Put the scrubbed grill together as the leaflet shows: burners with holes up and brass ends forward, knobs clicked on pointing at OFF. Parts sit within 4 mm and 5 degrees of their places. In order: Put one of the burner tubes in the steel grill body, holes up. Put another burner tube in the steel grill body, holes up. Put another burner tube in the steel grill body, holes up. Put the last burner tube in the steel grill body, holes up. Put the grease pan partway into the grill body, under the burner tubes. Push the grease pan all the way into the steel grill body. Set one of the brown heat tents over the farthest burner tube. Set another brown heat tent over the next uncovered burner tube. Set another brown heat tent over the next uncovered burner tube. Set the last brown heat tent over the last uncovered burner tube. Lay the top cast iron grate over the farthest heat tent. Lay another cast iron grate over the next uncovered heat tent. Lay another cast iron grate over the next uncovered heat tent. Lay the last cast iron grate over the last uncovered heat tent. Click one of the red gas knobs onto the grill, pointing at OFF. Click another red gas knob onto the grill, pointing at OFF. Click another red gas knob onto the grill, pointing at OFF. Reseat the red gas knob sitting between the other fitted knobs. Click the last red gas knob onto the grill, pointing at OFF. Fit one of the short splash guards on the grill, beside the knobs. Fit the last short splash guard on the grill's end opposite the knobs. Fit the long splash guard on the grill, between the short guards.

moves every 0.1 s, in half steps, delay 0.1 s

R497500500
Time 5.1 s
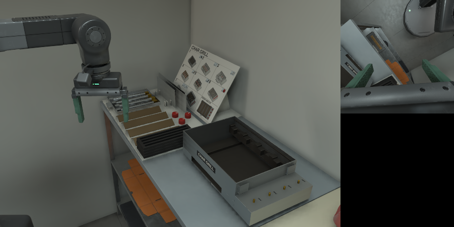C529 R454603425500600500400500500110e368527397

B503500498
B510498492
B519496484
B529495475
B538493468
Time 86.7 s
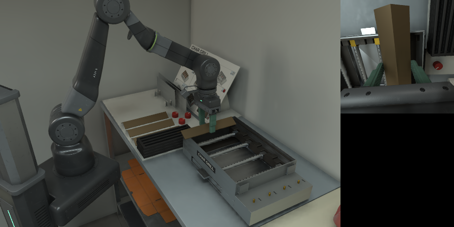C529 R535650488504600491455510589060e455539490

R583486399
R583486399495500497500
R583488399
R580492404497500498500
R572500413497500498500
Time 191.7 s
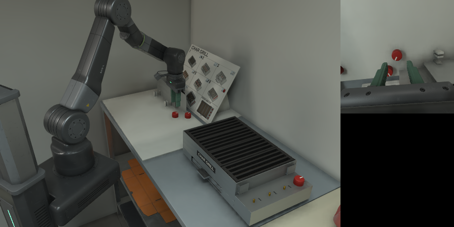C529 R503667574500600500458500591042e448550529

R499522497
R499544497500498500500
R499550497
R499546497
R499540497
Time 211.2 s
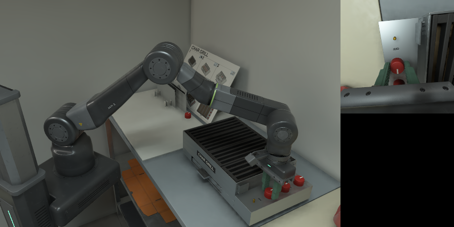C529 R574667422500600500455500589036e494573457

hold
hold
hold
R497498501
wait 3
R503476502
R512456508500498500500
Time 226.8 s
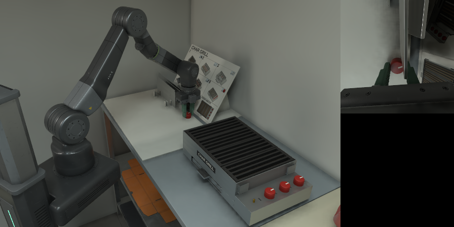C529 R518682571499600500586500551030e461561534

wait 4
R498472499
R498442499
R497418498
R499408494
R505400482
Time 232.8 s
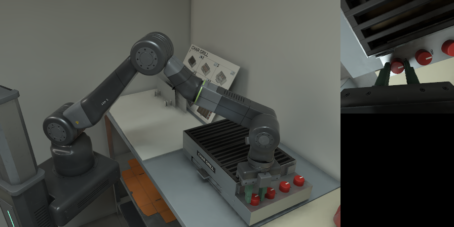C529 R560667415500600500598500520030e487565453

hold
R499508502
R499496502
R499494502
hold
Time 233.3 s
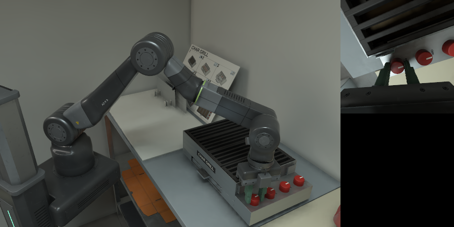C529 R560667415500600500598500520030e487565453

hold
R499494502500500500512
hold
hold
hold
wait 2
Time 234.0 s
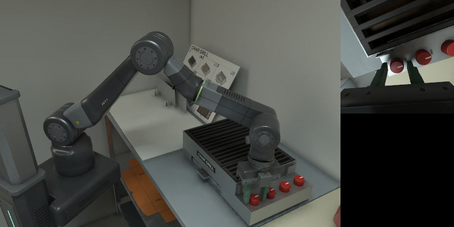C529 R560666415500600500598500520042e487565453

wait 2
R497470501
R498440503500500500480
R494422517
R487424539
R478446576500496500500
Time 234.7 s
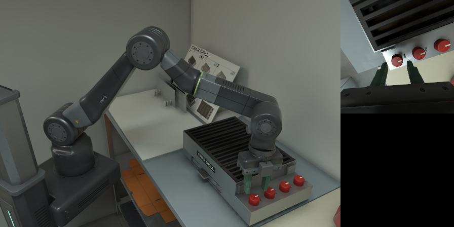C529 R560656417500600500598500520042e483561455

R469476608500494500500
R467494623500494500500
R467500623500494500500
R465504622500494500500
R465504622502494501500
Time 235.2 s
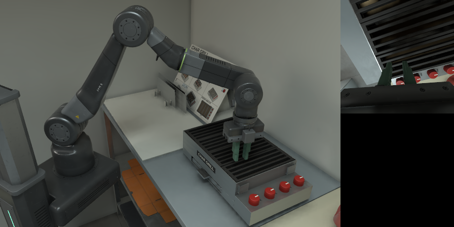C529 R552649445500600500597500525022e473549469

R465502622502494501500
R465502622500494500500
R463502621500494500500
R465502622503494499500
R466502621503494499500
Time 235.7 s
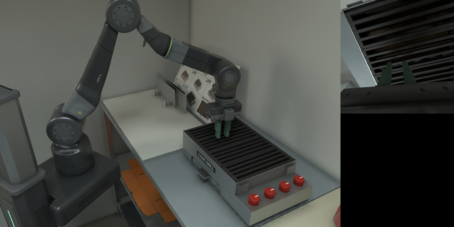C529 R543650479500600499595500530022e464543484

R466502621500494500500
R463504621500494500500
R465504622502494501500
R466502621502494501500
R466502621502494501500
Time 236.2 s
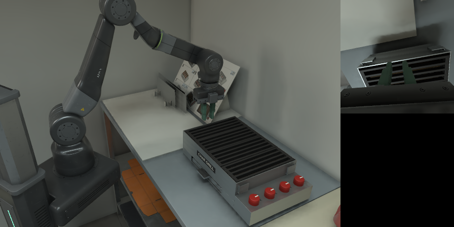C529 R534651513500600499593500536022e458541498

R463502621503494499500
R463502621501494498500
R463502621500494500500
R466502621502494501500
R467502619
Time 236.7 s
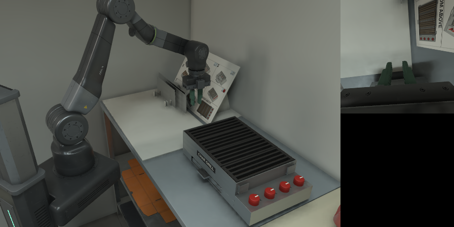C529 R524652547500600499591500541022e454544513

R465502615502496501500
R468502603500494500500
R475502588501494498500
R480502568
R484500547502498501500
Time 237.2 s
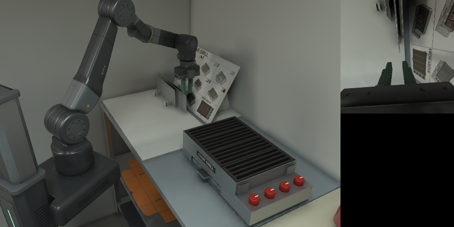C529 R516653577500600499589500546022e451550527

R492500523
hold
R498498499
hold
hold
hold
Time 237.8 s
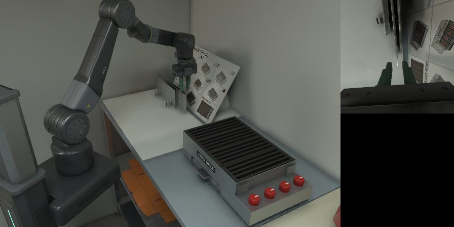C529 R514653584500600500589500546022e451552531

R499498497
hold
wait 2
R498516496
R498532496
R498538499
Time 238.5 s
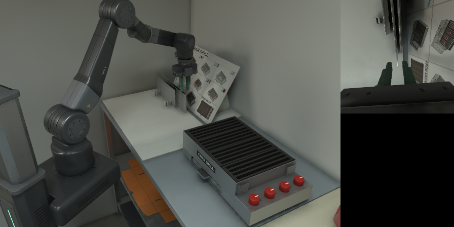C529 R514655583500600500589500546022e451552531

R498536499
R498534499
R498528499
R498516499
R498504499
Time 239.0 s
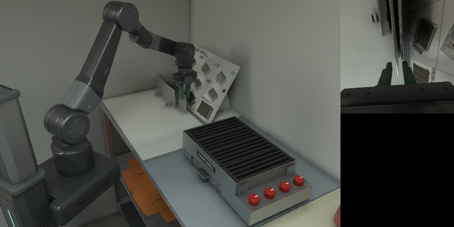C529 R514665583500600500589500546022e454556534

hold
R498498499501500498478
hold
R498498499500500500500
hold
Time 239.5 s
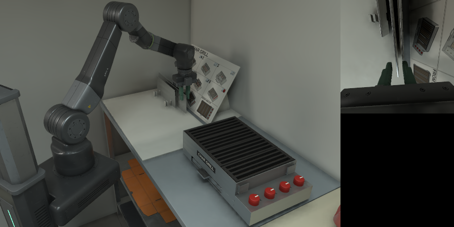C529 R514665583500600500589500546017e454556534

hold
hold
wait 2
R511498476
R523498453
R527498443
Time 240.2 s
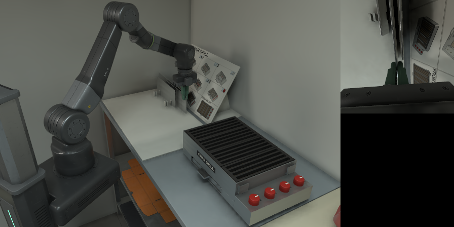C529 R515665582500600500588500547002e454556533

R525498445
R527498446
R526498448
R522498450
R520498458
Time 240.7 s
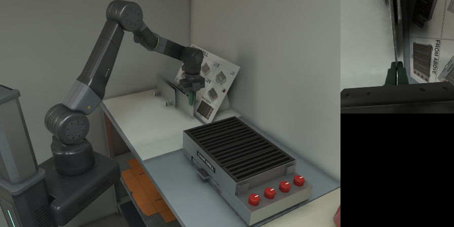C529 R523665567500600500589500546002e459554526

R511498476
hold
hold
hold
hold
R498498499500500500512
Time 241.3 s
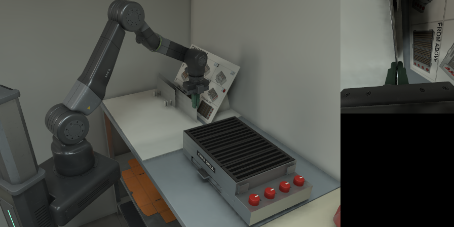C529 R526665561500600500589500546002e460553523

hold
hold
hold
R491500511
R480500532
R473498547
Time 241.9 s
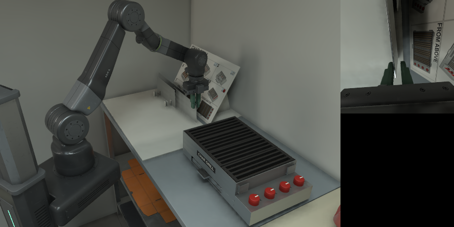C529 R526665562500600500589500546014e460553524

R472498551
R471498553
R469498552
R473498547
R476498542
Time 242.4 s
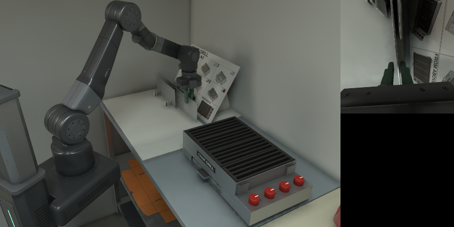C529 R518665576500600500589500546014e456555531

R482500529
hold
hold
R498498499500500500486
R498498499
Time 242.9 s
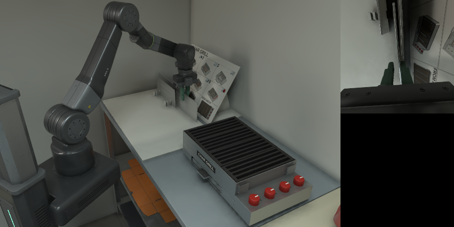C529 R515665582500600500589500546014e454556534

hold
hold
hold
hold
R498472499
R498442499
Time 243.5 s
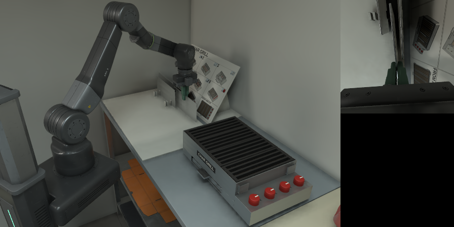C529 R515665582500600500589500546002e454556534

R498422499
R499414497
R503400488500496500500
R511394471500492500500
R524414440500482500500
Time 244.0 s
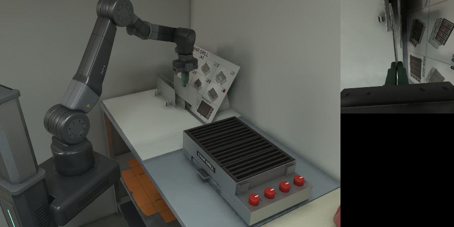C529 R515645581500600500588500548002e449549527

R536442409500472500500
R543468392500468500500
R544484386498468499500
R544492386498466499500
R544490386498466499500
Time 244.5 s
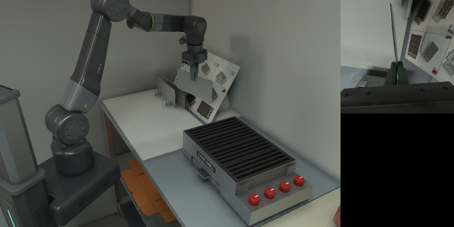C529 R525630557500600500573500568002e449542513

R545490384498466499500
R544492386499466497500
R544492386499466497500
R544490386498466499500
R544490386498466499500
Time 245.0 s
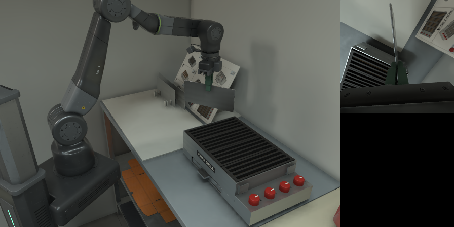C529 R538629526501600500547499588002e453540500

R544490386498466499500
R543490388499466497500
R543490388499466497500
R543492388498466499500
R544492386498466499500
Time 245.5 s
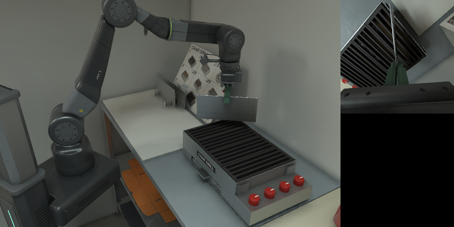C529 R551627494502600500516499599002e461542489

R544490386499466497500
R543490388499466497500
R543490388498466499500
R543492388499466497500
R542498389499466497500
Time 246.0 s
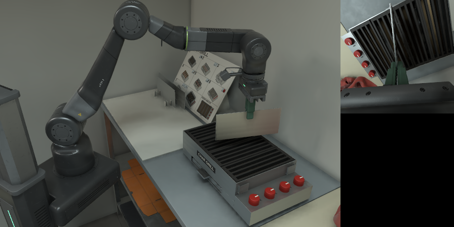C529 R564625462503600501482500598002e473548477

R540506395499468497500
R534524413498474499500
R525538435498482499500
R513544465500490500500
R504540486500494500500
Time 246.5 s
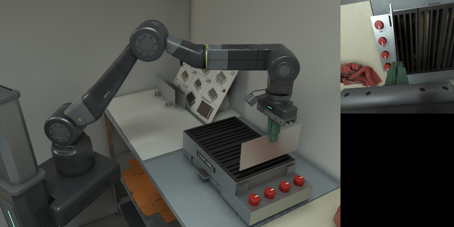C529 R575630436504600502457500590002e485560465

R499522497
hold
hold
R497498501
hold
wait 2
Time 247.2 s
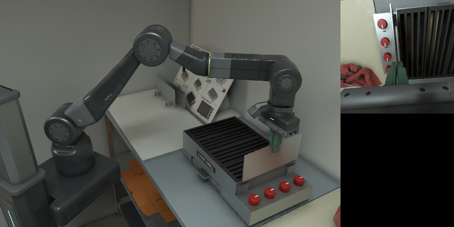C529 R576636435503600502455500589002e487562464

R496498502
hold
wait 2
R496510502
R493522503
R492520502
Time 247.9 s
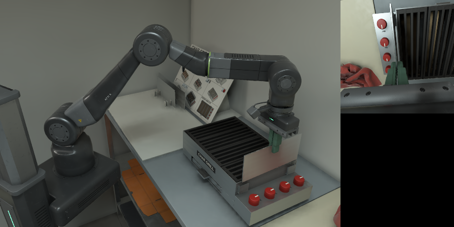C529 R576637435503600502455500589002e487562464

R490514501
R493508500
R496508500498500503500
R497510501497500505500
R499518502494500506500
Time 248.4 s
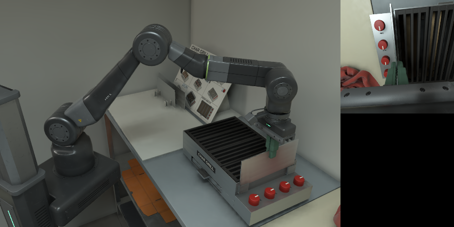C529 R575641435503600502455500589002e487562464

R498524503493500503500
R496528502496500500500
R497516501
R497502501
hold
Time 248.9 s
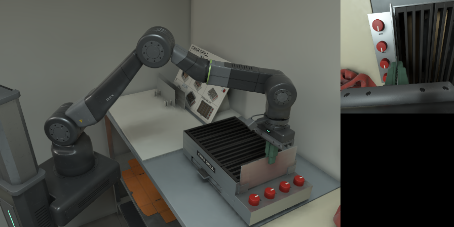C529 R575647436502600498455503589002e489564465

hold
R497502501500500500518
hold
hold
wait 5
R497470501
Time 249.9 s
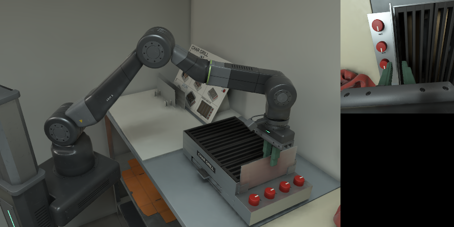C529 R575648436501600498455503589020e489564465

R495442504
R487432517
R479440537500502500500
R463466569500504500500
R448494597500506500500
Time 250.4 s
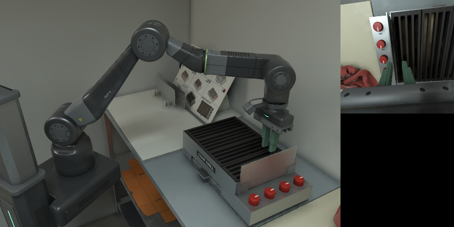C529 R573635440502600498455503589020e484559467

R440506609500508500500
R441510612500508500500
R441512612502506501500
R439510611502506501500
R440510609502506501500
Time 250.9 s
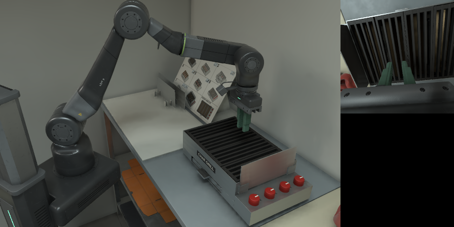C529 R558636469502600498461503592020e470546481

R440510609502506501500
R440510609502508501500
R440510609502508501500
R440510609502506501500
R440510609502506501500
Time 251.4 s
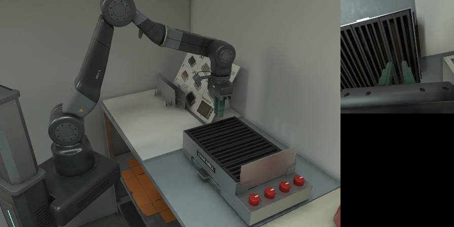C529 R541640500501600498468502595020e458540492

R439510611502506501500
R439510611502506501500
R442510610503506499500
R440510609503506499500
R440508609502506501500
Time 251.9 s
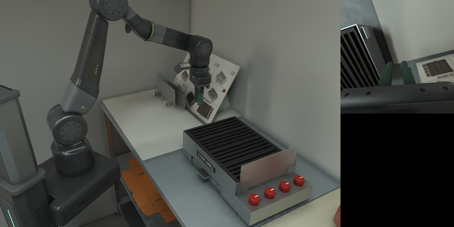C529 R525643530501600499473501596020e449539503

R440508609502508501500
R442510610502508501500
R442512610502506501500
R440512609502506501500
R441510607503506499500
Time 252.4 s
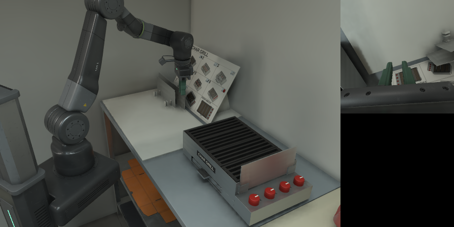C529 R509646561500600499480501598020e444541515

R442510606503506499500
R445508602502506501500
R451508592502506501500
R458508577
R467506560502504501500
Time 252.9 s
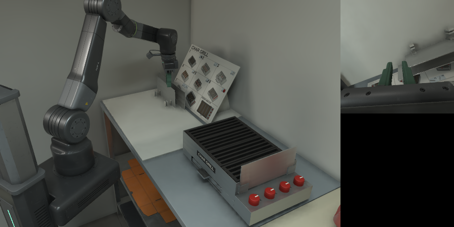C529 R494649590500600499486501599020e439546530

R475504543
R486500522
R497498505501500498500
R501498498
hold
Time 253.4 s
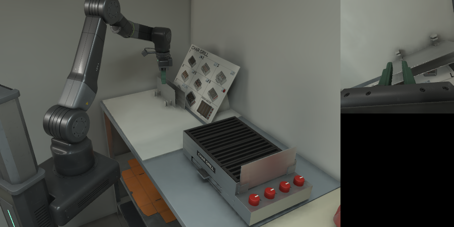C529 R489650600500600500488500599020e437549535

hold
hold
R500498496
hold
R500498496
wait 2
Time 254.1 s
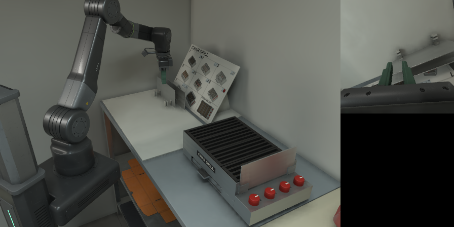C529 R489650600500600500488500599020e437549535

hold
R501502510500520500500
R500502522500540500500
R500504533500556500500
R501504539500568500500
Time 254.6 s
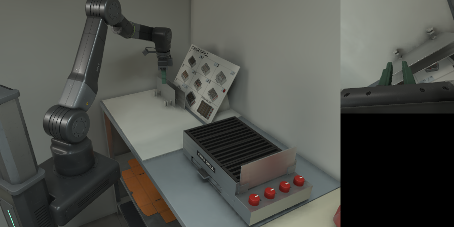C529 R489651603500600500509500600020e438551537

R502504542500576500500
R501504543502578501500
R499506542503576499500
R500508540501572498500
R502512534500562500500
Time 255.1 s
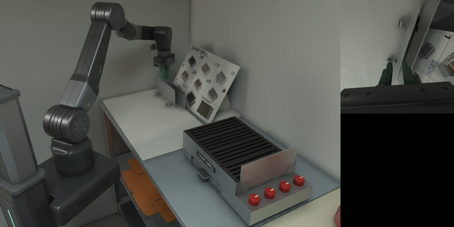C529 R490653615500600500572500569020e439558545

R500520526500550500500
R499534513500528500500
R501542503
R501542498
R499534497503500499480
